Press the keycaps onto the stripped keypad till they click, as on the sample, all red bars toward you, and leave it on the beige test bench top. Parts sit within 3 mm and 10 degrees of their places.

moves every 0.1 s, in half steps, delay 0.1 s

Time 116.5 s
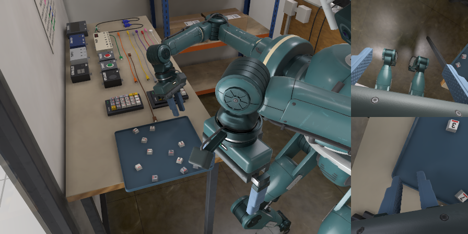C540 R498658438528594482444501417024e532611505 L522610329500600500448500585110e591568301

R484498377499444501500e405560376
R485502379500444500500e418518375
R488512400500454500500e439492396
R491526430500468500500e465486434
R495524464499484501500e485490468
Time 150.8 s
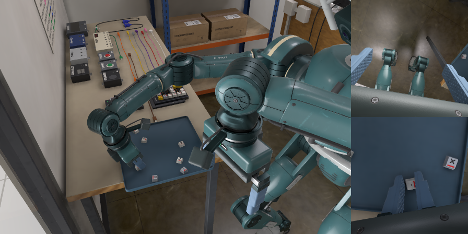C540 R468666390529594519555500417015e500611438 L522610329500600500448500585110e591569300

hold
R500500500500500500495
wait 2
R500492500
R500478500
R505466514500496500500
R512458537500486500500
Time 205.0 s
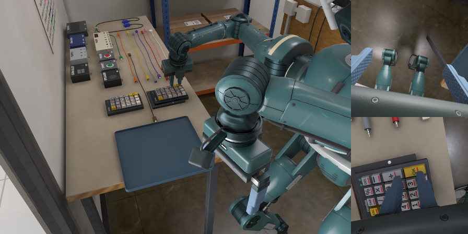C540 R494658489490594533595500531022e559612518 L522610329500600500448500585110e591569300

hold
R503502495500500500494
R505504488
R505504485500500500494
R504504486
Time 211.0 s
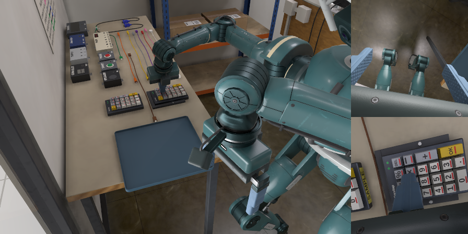C540 R480659480489594533595500531000e543611511 L522610329500600500447500585110e591569300

R490512498
R500518500
R500522500
R500528500
R500534500
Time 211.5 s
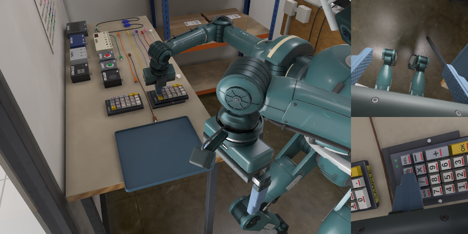C540 R478661479489594533595501531000e540611510 L522609329500600500448500585110e591569300

R500534500
R500532500
R501510501
R501490501
R500486500
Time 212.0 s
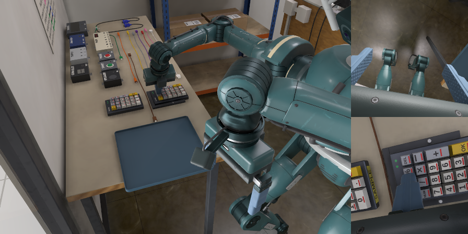C540 R478661479489594533595500531000e540611510 L522610329500600500448500585110e591569300

R501488499
hold
hold
R528500528
R554500554e570504534 Le499500499
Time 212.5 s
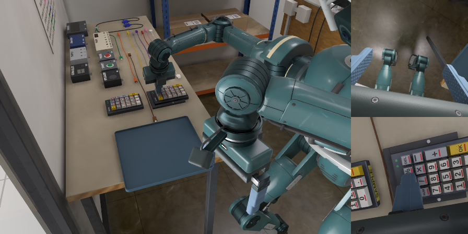C540 R478659479490594533595500531000e540611510 L522610329500600500448500585110e591569300

R543506542
R515514514
R500520500
R500522500
R500528500
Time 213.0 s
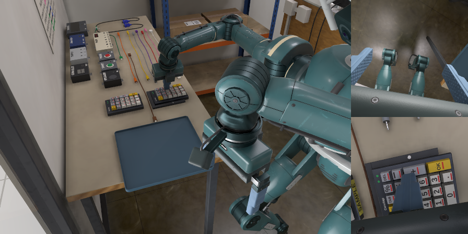C540 R485661486489594533595500531000e550611515 L522610329500600500448500585110e590569300

R500534500
R500534500
R500530500
R500510500
R504490499
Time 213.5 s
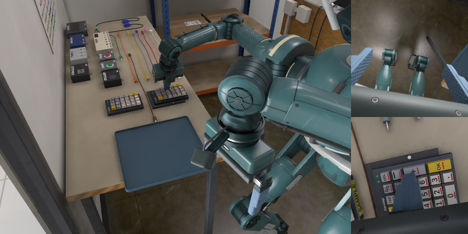C540 R485661486488593534595501531000e550611515 L522610329500600500448500585110e590569300

R525486489
R541490480
R529502485
R510512493
R501520499
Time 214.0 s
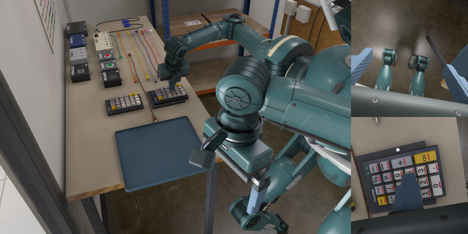C540 R491659483489594533595500531000e553611516 L522609329500600500448500585110e591569300

R500522500
R500528500
R499534501
R501534501
R501530501
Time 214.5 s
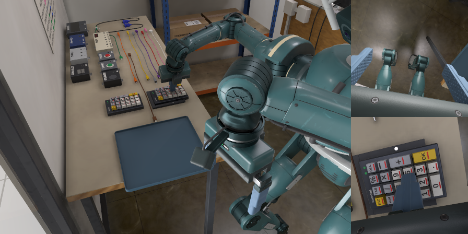C540 R491661483488594533595501531000e553611516 L523609329500600500448500585110e590569300

R501510501e499508501
R501490501e499510499
R500486500
R500488500
hold
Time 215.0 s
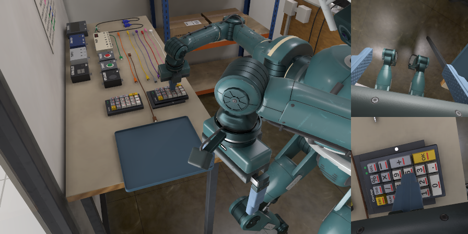C540 R491659483490594533595500531000e553612516 L522610329500600500448500585110e590569300

hold
R459500508
R424500511
R442508507
R480512502
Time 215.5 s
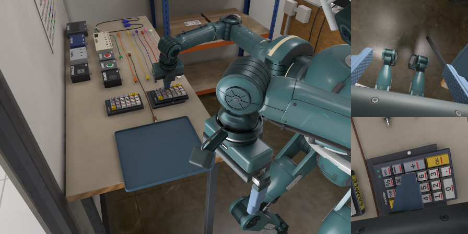C540 R483659484490594533595500531000e548611514 L522610329500600500448500585110e591569300

R499518501
R500522500
R500528500
R500534503
R501534501
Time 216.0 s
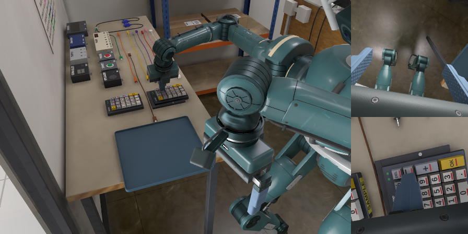C540 R481661484489594533595501531000e546611513 L522609329500600500448500585110e590569300

R501530501
R501510501
R501490501
R501484501
hold
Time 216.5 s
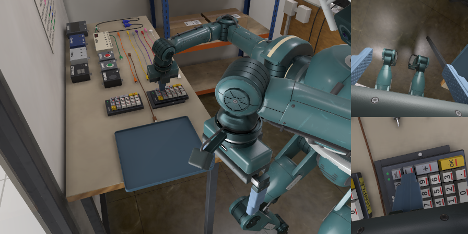C540 R481661485490594533595500531000e546611513 L522610329500600500447500585110e590569300

hold
hold
R510496478496500498516
R524492452493500498500
R538494423489500497500
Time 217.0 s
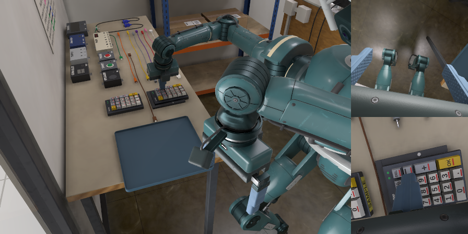C540 R482659483490594532595500531000e546611513 L522610329500600500448500585110e590569300

R546498405488502495500
R551500395486502494500
R552502394485500495500
R554504395485500495500
R554502395485500495500
